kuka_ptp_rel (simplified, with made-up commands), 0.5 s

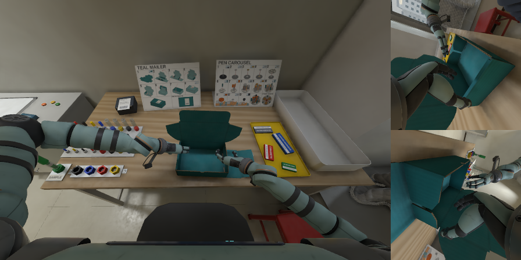R joints -1 43 -35 121 28 -28 -51, 393 -147 105, 86 -1 -51, 2 100 2, 59, tips 13 3 104, 18 75 105, 4 75 105. L joints 68 56 -99 115 28 -21 23, 400 79 106, 41 -8 -91, 1 100 -9, 65, tips 13 -3 105, 18 -82 106, 4 -79 105. Torso joints 340. Base. Head 0 49. Camera 89 0 664, 62 0 -78, 0 -100 0

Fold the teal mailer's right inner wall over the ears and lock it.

R: PTP_REL {A1 0.40, A2 1.04, A3 6.17, A4 3.95, A5 14.68, A6 -18.86, A7 16.92}
R: GRIP(59.3)
L: PTP_REL {A1 3.31, A2 -11.48, A3 1.33, A4 -6.30, A5 17.05, A6 -11.79, A7 14.26}
L: GRIP(60.6)
L: SET_index({index_x -0.1, index_y 6.3, index_z 0.2})
L: SET_middle({middle_x 0.5, middle_y 1.5, middle_z -0.2})
SET_torso({t1 1.3})
